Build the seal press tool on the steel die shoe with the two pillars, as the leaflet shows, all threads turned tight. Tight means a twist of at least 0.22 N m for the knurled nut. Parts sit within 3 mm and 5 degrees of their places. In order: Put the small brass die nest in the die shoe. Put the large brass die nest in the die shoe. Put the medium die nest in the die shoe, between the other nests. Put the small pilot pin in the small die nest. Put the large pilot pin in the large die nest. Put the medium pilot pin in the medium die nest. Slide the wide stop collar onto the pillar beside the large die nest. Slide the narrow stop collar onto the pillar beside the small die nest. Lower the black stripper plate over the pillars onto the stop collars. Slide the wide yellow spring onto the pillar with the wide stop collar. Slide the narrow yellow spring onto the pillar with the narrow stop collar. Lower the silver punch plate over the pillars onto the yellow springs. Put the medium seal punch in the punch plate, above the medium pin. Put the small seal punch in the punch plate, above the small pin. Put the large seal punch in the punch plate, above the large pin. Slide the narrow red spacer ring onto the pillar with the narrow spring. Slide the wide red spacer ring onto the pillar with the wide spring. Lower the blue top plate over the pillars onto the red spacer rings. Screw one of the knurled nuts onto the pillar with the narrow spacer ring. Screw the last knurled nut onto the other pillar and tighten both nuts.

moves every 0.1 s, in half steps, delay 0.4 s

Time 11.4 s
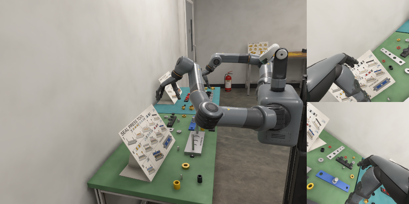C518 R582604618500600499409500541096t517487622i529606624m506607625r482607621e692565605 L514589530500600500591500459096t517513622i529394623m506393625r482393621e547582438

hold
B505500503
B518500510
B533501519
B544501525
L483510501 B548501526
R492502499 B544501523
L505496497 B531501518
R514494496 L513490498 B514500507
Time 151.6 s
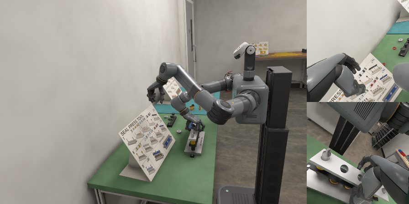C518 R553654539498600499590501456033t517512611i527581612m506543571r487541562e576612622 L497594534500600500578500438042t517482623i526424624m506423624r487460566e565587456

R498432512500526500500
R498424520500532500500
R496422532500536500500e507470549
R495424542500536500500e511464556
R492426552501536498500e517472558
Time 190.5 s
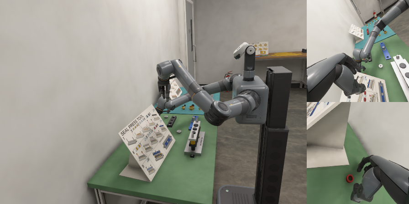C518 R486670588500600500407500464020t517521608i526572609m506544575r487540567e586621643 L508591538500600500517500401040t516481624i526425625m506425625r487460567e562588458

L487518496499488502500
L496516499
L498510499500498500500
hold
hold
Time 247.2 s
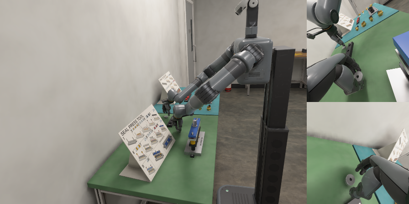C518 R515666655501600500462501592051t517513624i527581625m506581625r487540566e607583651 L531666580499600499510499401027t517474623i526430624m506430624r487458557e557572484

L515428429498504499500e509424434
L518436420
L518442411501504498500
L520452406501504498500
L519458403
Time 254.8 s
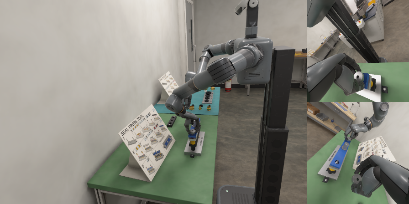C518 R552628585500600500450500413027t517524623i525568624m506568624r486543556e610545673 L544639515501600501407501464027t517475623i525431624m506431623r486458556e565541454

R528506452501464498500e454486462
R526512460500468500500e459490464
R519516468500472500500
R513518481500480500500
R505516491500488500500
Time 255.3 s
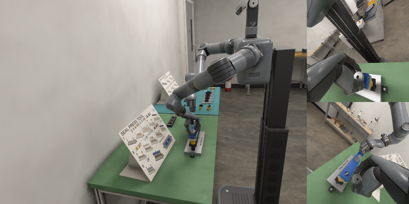C518 R559629571500600500483500401028t517524623i525568624m506568624r486543556e598540665 L544639515501600501407501464027t517475623i525431624m506431623r486458556e565541454

R503514499
R502510501
hold
R502502501
hold
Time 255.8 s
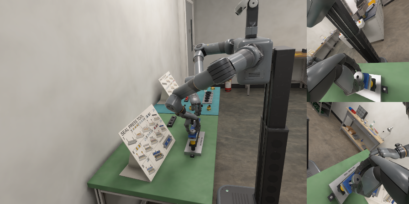C518 R563634565500600500503500400028t516524623i525568624m506568624r486543556e593541659 L544639515501600501407501464027t517475623i526431624m506431623r486458556e565541454

hold
R502498501
hold
hold
R500502500501500498500
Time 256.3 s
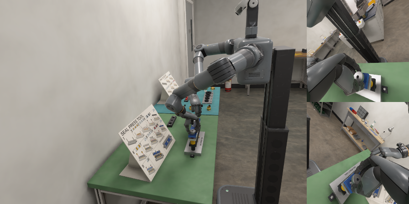C518 R563635565500600500503500400028t516524623i525568624m506568624r486543556e593542659 L544639515501600501407501464027t517475623i526431624m506431623r486458556e565541454

R500506500501500496500
R500510500
R500514500
R502514501
R501512503500504500500
R499508502500526500500
R503502499500548500500e546556534
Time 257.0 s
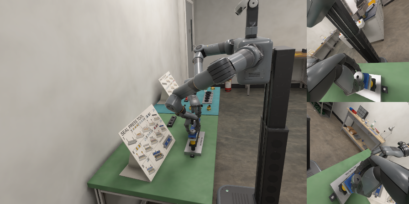C518 R563638565502600501503501400028t516524623i525568624m506568624r486543556e592544658 L544639515501600501407501464027t517475623i526431624m506431623r486458556e565541454

R502500501501558503500
R502502501501572503500t502518496
R502502501502590501500
R502500501501602503500
R501502503501608503500
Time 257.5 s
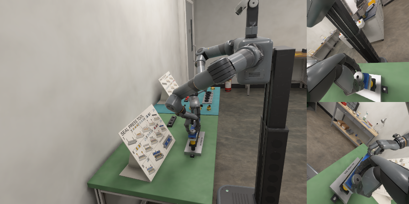C518 R563639565502600501474501403028t516524623i525567624m506568624r486543556e600554663 L544639515501600501407501464027t517475623i526431624m506431623r486458556e565541454

R501500503501592503500t503516496
R501500503501548503500
Rt503514497
R503500503502502501500
hold
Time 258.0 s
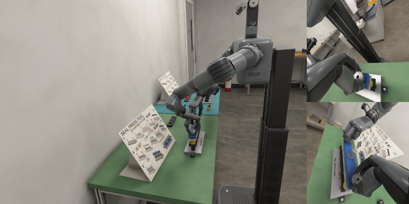C518 R562639565502600500410502457028t516525623i525568625m506569624r486543556e619584659 L544639515501600501407501464027t516475623i525431624m506431623r486458556e565541454

hold
R502498501 L502498501
hold
hold
hold
L502498501
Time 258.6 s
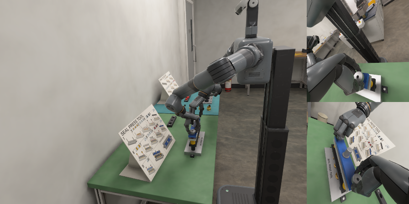C518 R562639565501600501407501463028t517525623i525568625m506569624r486543556e620586658 L544639515501600501407502464027t516475623i526431624m506431623r486458556e565541454

Rt501514497m500492498
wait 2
R503502503499500502500t500510498i500494499m500494498 L506502502499500502500t502484495i500507498m500506498
R506502508497500501500t500504499i500498499m500498499 L506502500497500503500t501494499i500503500m500502500
R513502530497496501500t500499500i500501500m500501500 L497502476497498501500t500501500i500499500m500499500
R523502554500494500500t500498500m500501500 L486502451498494499500t500501500i500498500
R529504560503492499500t500496500i500496499m500500499 L477502442499490502500t500503500i500498500m500501499
R533504548501492498500t500496500i499489499m500502500 L469500452499490502500t500504500i500497500m500505499
R546502521499490497500t500494500i499488499m500505500r500499502 L456498473499490502500t500507500i501494500m500505498r500501502
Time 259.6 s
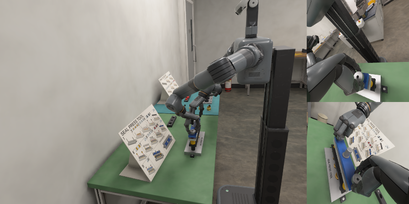C518 R563639565500600499407500462029t517525623i526571625m506571625r486543556e623585660 L544639515500600500407500464029t516475623i526431625m506430624r486458556e566541454

R554498496499488497500t500493500i500495499m500507500r500499505 L448496498499490502500t500507501i501494500m500503499r500501505
R544498474501488498500r500498506e504502499 L449496528501490503500r500500506
R530500459501490498500i500503500r500498506e486516485 L463500549499490502500i500498500r500501506
R512502449500492500500r500499505e474526470 L481504563499488502500m500496501r500501505
R498506447500492500500i500502500 L499508561497488501500m500494501r500501504
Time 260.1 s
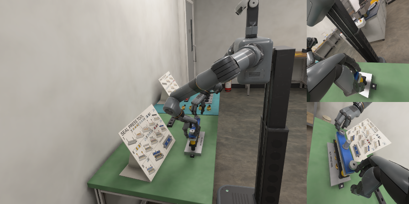C518 R571639576500600499410500456039t517519623i526574625m506574625r487542557e632579669 L538640504501600500410501457040t516480623i526425625m506422624r487458557e567540453

R479508453501490498500r500500502 L522506549500490500500i500495501m500497501
R463508471501490498500m500507502 L542506526500490500500i501491501m500500501
R452506505501490498500m500509502r500500501 L549506493500490500500i501490501m500502500e521482475
R451504534500492500500m500508502 L548504463500490500500i501490501e533474464
R453502560502494501500m500506501 L540502442500492500500e538470462
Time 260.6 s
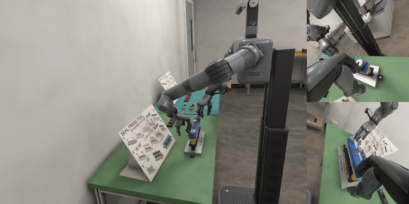C518 R576638564500600499414499448043t517515623i526578624m506573623r487540566e626584662 L532639517500600499414500449043t516484624i526429624m506421624r487460566e562543458

R468504567501494498500m500496500 L527500442500492500500i500502500e536472466
R485504565502494501500m500493500 L512502445498492499500i500504500
R506502559502494501500i499488500m500494499 L490500453498492499500i500505499m500509499
R532502538501492498500i498482500 L468498469500490500500m500510499
R552500515499490497500i498480500 L453496489499490502500i500502500m500510499
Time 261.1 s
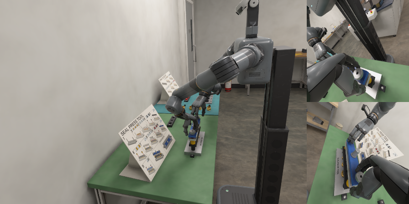C518 R565639568500600499420500440054t517515623i527585625m506586626r487540567e622577666 L543640511500600501419500442051t516484624i527417625m506416625r487460566e570538449

R560498484499488497500i498484499 L448494517499490504500m500508499
R547498465500490500500i499494499 L446494543501488504500m500506499
R523504455501490498500i500504500 L465506556500488500500m500499500
R505506451501490498500i501507501e465524472 L480508561500488500500m500497501
R486506451501490498500e453516470 L507508555500490500500m500496501
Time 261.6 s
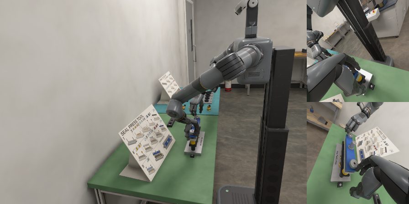C518 R571639577500600499424500435045t517515623i526574624m506579624r487540567e629572672 L538640502501600499423500436044t516484624i526422625m506425624r487460566e571538449

R471508465501490498500m500506502e454506474 L535506535500490500500i501491501m500496501
R455506496500490500500i500501500m500508502e461484491 L551504504500490500500i501490501
R446504523500492500500m500508502 L555504474498490499500i501490500m500498500
R440502548504494501500m500506501 L553504452498492499500
R447502559502494501500m500496500 L540502448500492500500i500502500
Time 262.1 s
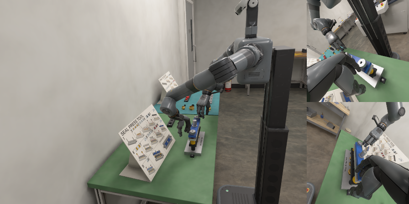C518 R574639565500600499431500428043t517515623i526577625m506572623r487540567e621577666 L533640516500600500429500429041t516484624i526429624m506425624r487460566e567541453

R468502561500494500500m500492499 L524502447498492499500t500501500i500503500
R490502562502496501500i499490500m500494499 L501500452498492499500i500504500m500509499
R522502549503494499500i498483500 L478498465500490500500i500504500m500510499
R547500530501490498500i498480500 L458494480499490502500m500510498e494496504
R563498500499488497500i498484499 L448494504499490502500m500508499e479508514
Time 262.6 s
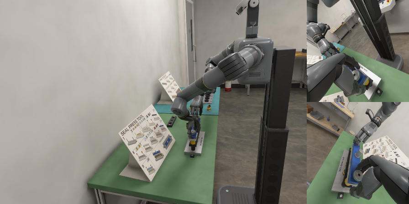C518 R562639571500600499438499421055t517515623i527589625m506583625r487540567e616567670 L546640507500600500436500423051t516484624i527417625m506415625r487460566e576535445

R556498476500490500500 L440498529499488504500m500506499e468516521
R534502461500490500500i500503500 L456506545500488500500
R519506449499490497500i501506500 L469508551500490500500m500497501
R499508451501490498500i501506501 L493508553500490500500m500495501
R478506463501490498500m500505501 L524506543498490499500i501491501m500495501
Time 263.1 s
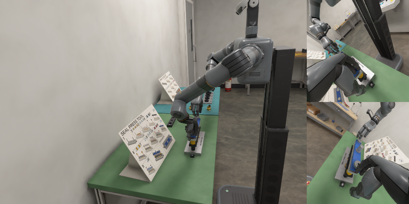C518 R571639578500600500444500417044t517515623i526572624m506579625r487540567e623564674 L539639502500600500442500419043t516485624i526422625m506429623r487460566e574535447

R458504488500492500500m500506501 L548506520497490501500i501488501
R444502511500492500500m500506501 L564504491500490500500i501487501
R434500533504492501500 L572504465499492497500i501492500m500499500
R440500543502494501500m500494500 L555500455500492500500i500501500
R456502551502494501500m500491499e486448512 L537504451500492500500i500504500m500505499
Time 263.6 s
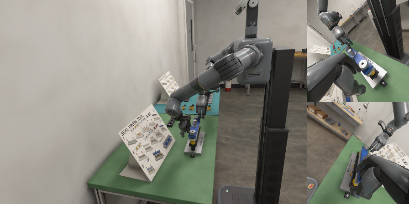C518 R572640566501600499452500413045t517515623i526578625m506575624r487540567e615567668 L535640514500600500450500414042t516485624i526428624m506423624r487460566e571537448

R476502560502494501500i499490499e499452516 L513502454500492500500i500505500m500509499
R505502554502494501500i498483499e514462521 L485498462498490499500i500505500m500511499
R536500543501492498500i498478499 L465494472498490499500m500508499
R563500519499490497500i498478499 L451494495499490502500
R572498492498488499500 L442498517499488504500
